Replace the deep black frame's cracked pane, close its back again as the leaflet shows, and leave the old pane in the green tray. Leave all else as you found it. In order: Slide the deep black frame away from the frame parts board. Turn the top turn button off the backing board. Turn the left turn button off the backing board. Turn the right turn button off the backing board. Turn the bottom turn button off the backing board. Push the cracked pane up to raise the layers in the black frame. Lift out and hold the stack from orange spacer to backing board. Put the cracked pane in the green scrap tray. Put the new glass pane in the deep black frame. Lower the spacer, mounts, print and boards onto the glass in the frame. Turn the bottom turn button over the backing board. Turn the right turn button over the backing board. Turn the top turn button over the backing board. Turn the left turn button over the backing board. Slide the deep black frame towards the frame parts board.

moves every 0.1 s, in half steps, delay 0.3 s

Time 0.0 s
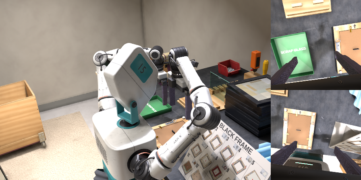C527 R537682555500600500539500408128e552649490 L517706632500600500539500408128e445649650

hold
R500494500 L500494500
R500480500e500482500 L500480500e500482500
R500464500e500464500 L500464500e500464500
R500456500e500456500 L500456500e500456500
R500458500e500458500 L500458500e500458500
R500468500e503462498 L500468500e501462502
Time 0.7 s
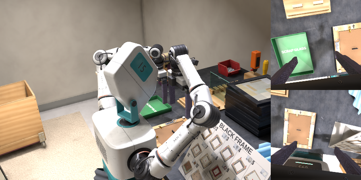C527 R537678555500600500539500408128e551648490 L517703632500600500539500408128e445648650

R500484500e503478498 L500484500e501478502
hold
hold
hold
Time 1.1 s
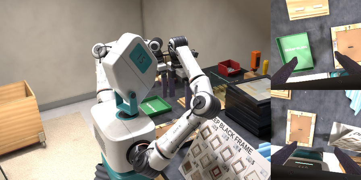C527 R537670555500600500539500408128e552638490 L517695632500600500539500408128e445638650

hold
hold
B493500500
B479500501
B463500501
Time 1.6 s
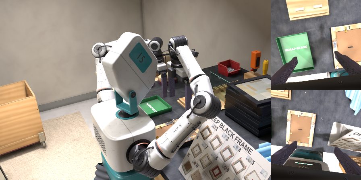C527 R537670555500600500539500408128e552638490 L517695632500600500539500408128e445638650

B453500501
B451500501
B458500501
B472500501
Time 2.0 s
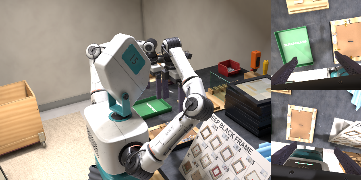C527 R527670551500600500539500408128e544638487 L506695628499600500539500408128e437638646

B488500500
B498500496
B500500488
B496500478
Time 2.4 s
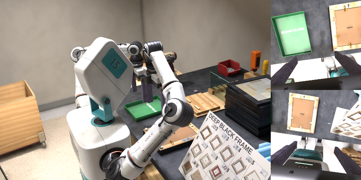C527 R511670544501600500540500408128e527638480 L491694621500600500540500408128e420638639

B492500469
B490500461
L502500499 B488501454
B486501446
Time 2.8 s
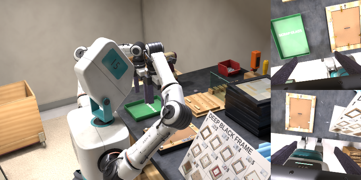C527 R511670540500600500535500406128e525638476 L495695618500600500535500406128e422638639

R499500498 B485501440
B484501434
L502500499 B482501430
B481501426
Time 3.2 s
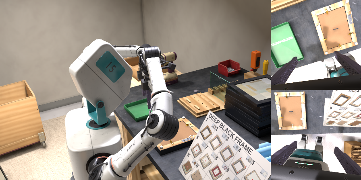C527 R508670527500600500521500402128e512638463 L503695607500600500521500402128e434638639

B481501423
B481501421
L500500500 B481502420
B480502420
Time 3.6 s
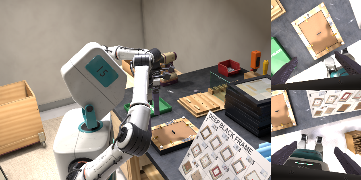C527 R499670510500600500499500400128e490638446 L512694588500600500499500400128e451637634

B480501421
B481501423
B482501426
B483501431
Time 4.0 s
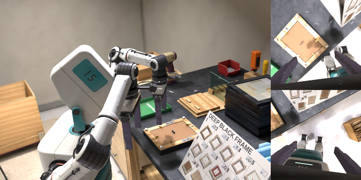C527 R483670491500600500471500404128e453638431 L517694563500600500471500404128e473637623

B485501436
B486501442
B487501448
B489501455
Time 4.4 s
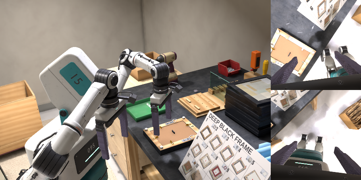C527 R469670481500600500453500412128e431638428 L516694545500600500453500412128e483637613

L499500503 B491500463
B493500472
B495500481
R501500502 B497500489
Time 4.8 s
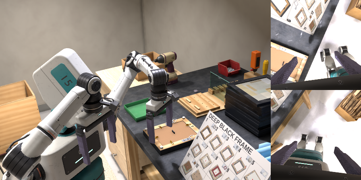C527 R456670475500600500440500420128e410638429 L513694531500600500440500420128e492637603

L501500502 B497500496
B490500500
B477500501
B464500500
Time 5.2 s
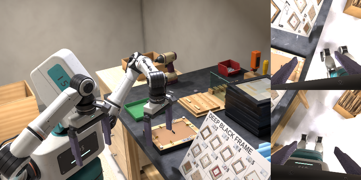C527 R452670474500600500436500423128e402638430 L511694527500600500436500423128e494637599

B453500500
B445500500
B440500500
B438500500
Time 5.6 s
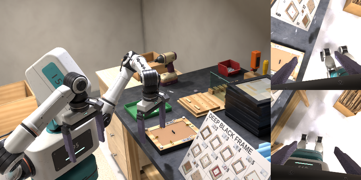C527 R443670481500600500436500423128e395638436 L503695534500600500436500423128e487638605

B439500501
B442500501
B447500500
R502500499 B456500500
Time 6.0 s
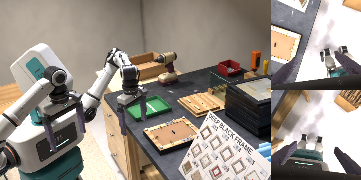C527 R423670498500600500436500423128e375638453 L482694552500600500436500423128e467638622

B467500500
B479500500
B491500501
B499500505
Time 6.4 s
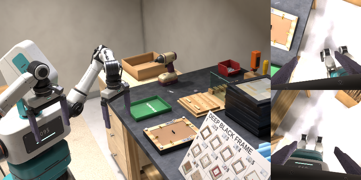C527 R405670513501600500437500423128e357638468 L465694566500600500437500423128e449638637

B502500514
B502500525
B501500535
L499500503 B501500545
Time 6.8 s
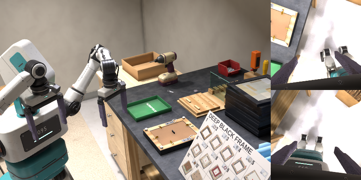C527 R404670515500600500437500422128e353638471 L462694569500600500437500422128e444638641

R501500502 B502500553
B503500561
B503500567
B503500572
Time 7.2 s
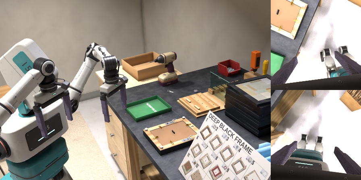C527 R411670521500600500447500415128e364638471 L462694582500600500447500415128e437638649

B503501575
B504501578
B504500578
B504500577
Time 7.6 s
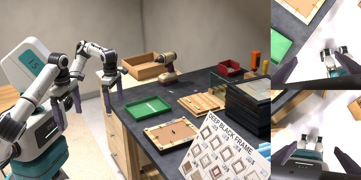C527 R422670536500600500469500405128e391638477 L458694607500600500469500405128e415638668

B503500574
B503500570
B503500564
B503500557
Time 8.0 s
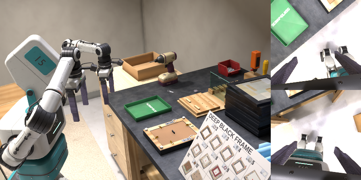C527 R430670550500600500489500401128e409638485 L449694627500600500489500401128e398638677

B503500550
B502500541
B501500531
B501500520
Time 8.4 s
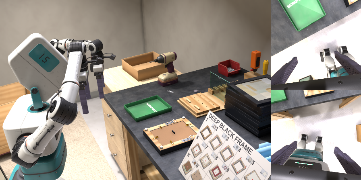C527 R433670566500600500510500401128e429638500 L437695646500600500510500401128e373638684

B501500510
R501500497 L503500498
hold
hold
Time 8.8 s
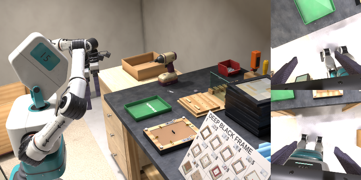C527 R434670571500600500517500401128e433638505 L432694651500600500517500401128e366638685

hold
R524534522496496498471e498496511 L499504503492498498460
R549568542493492497460e493492526 L498510504483496497460
R559582549492492498460e494492538 L497516509473494496460
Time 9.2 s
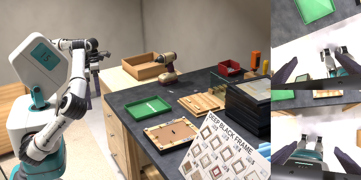C527 R434670571500600500517500401128e434638505 L432694651500600500517500401128e366638685

R559580549492492496460e507506546 L494518509468494495500
R561576548494492494500e522520550 L494518509465494494460
R563576544494492494460 L494518509464492493460
R567570539496492493460 L496518508464492493460
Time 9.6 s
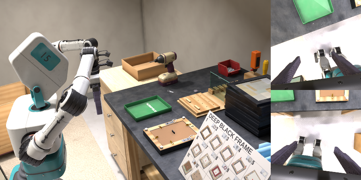C527 R444684579502600495522494403116e433637510 L432697652503599485520484403096e363643690

R568562534498492494460 L495516511463492496460
R574554528502492492460 L495514511463494496472
R578548520502494489473 L495516511465494494500
R581538513505494489500e515522512 L495516511465492494500
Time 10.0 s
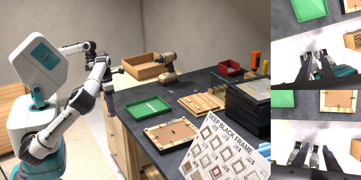C527 R458700589506599490528489405038e438643521 L430701654510590459524457413018e356661701

R585530506507494488500 L495514511465492494500
R590522498508494487500 L496514512465492494500
R594516493510494486500 L497516509465492494500
R594512490510496486500 L508526497468492495500
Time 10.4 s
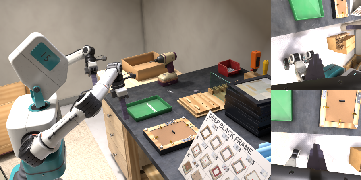C527 R475710592512599493532489406000e443649526 L429704656516575436526434430000e352683708

R595510487511496488500 L523538480472492497500
R597508486513496487500 L537554458477488498500e492556484
R597508486512496485500 L549564441480486499500
R595508487512494485500 L551568432480486499500
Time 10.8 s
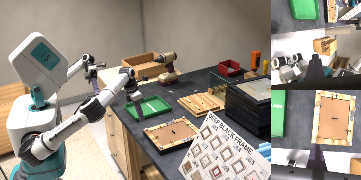C527 R496713591522598500535493406000e447655524 L430709657524555420526417451000e350709707

R596508489512494485500 L549564433480484499500
R596508489512496485500 L540552445486486500500
R587508490511496488500 L527536458490490499500
R553504493 L516518477494494499500
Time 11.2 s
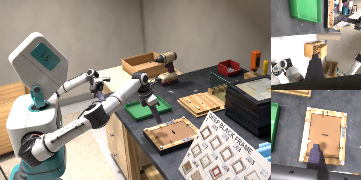C527 R517715588531595510538497407000e450661522 L441723643532541415530410468000e349721703

R518500498502498496500 L506506494
hold
hold
R501500502 Le498492504
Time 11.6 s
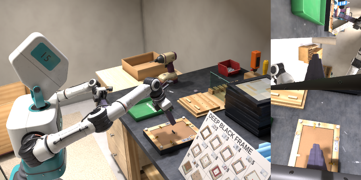C527 R532717586536592516540500408000e452667525 L446729636538535414532408476000e349728700

Le492472513
Le489452519
Le490442521
Le491442518
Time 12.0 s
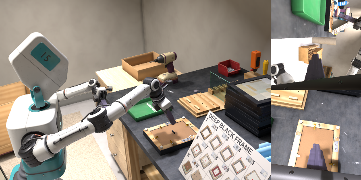C527 R532716586537591516540500409000e452667524 L446729636538535415531408476000e349727700

Le494444516
Le494448513
Le499456510
R500500500 Le500462507
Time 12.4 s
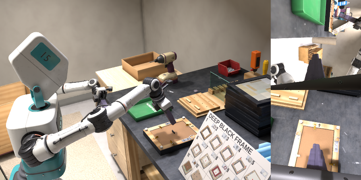C527 R532716586537591517540500409000e452667524 L446729636538536415532408476000e346713705

R514520503 L508508487496496501500
R531550506500502500500 L518520469493492500500e514490503
R525556505 L523530458488490501500e516504502
R510536501 L525532455487488502500e515532497
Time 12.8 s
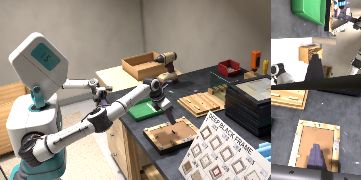C527 R532717586537591517540500409000e452667524 L446730636538535415532408476000e346706707

R499520498 L526532449487486502500e515562490
R487516494 L531534441486484500500
R461508485e502472434 L536536431482482502500
R438500472e496458411 L539538418478480503500
